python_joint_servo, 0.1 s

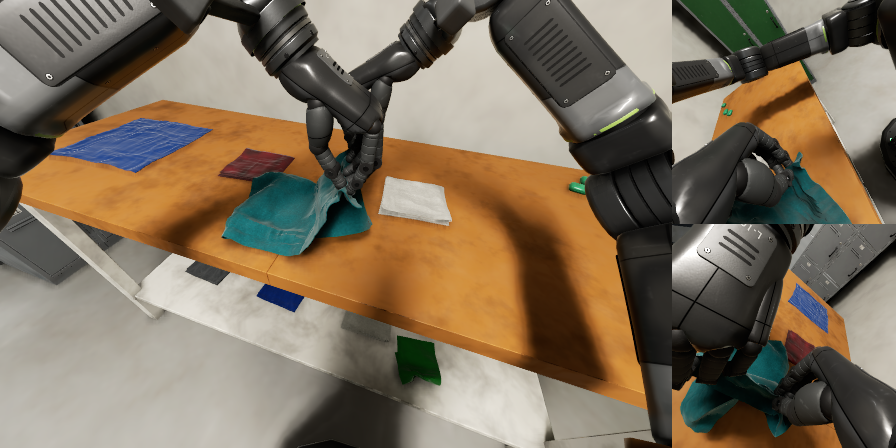R joints 120 36 -69 80 106 -84 -11, 569 -121 1050, 2 2 -100, 48 88 3, 0, tips 16 41 125, 19 55 126, 4 50 126, -13 47 122, -27 49 110. L joints 121 12 -70 78 123 -84 -32, 452 -73 1049, 2 -2 -100, 28 96 -1, 0, tips 17 -46 121, 21 -58 126, 5 -55 125, -13 -51 122, -28 -53 109. Torso joints 137. Head -10 30. Camera 205 -16 1213, 71 -15 -69, -16 -99 4
right.servo_j([2.086, 0.633, -1.202, 1.396, 1.851, -1.462, -0.191])
right.gripper.move(0.000)
right.move_thumb(0.016, 0.041, 0.125)
right.move_index(0.019, 0.055, 0.126)
right.move_middle(0.004, 0.050, 0.126)
right.move_ring(-0.013, 0.047, 0.122)
right.move_little(-0.027, 0.049, 0.110)
left.servo_j([2.119, 0.218, -1.214, 1.353, 2.145, -1.469, -0.555])
left.gripper.move(0.000)
left.move_thumb(0.017, -0.046, 0.121)
left.move_index(0.021, -0.058, 0.126)
left.move_middle(0.005, -0.055, 0.125)
left.move_ring(-0.013, -0.051, 0.122)
left.move_little(-0.028, -0.053, 0.109)
torso.move(0.137)
head.move(-0.171, 0.519)

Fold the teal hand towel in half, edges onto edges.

right.servo_j([2.086, 0.633, -1.201, 1.396, 1.852, -1.464, -0.192])
right.move_thumb(0.020, 0.075, 0.107)
right.move_index(0.020, 0.034, 0.117)
right.move_middle(0.005, 0.041, 0.121)
right.move_little(-0.027, 0.049, 0.109)
left.servo_j([2.118, 0.216, -1.213, 1.352, 2.147, -1.472, -0.557])
left.move_thumb(0.019, -0.066, 0.110)
left.move_index(0.020, -0.040, 0.118)
left.move_middle(0.005, -0.047, 0.121)
left.move_little(-0.028, -0.054, 0.109)
head.move(-0.173, 0.519)
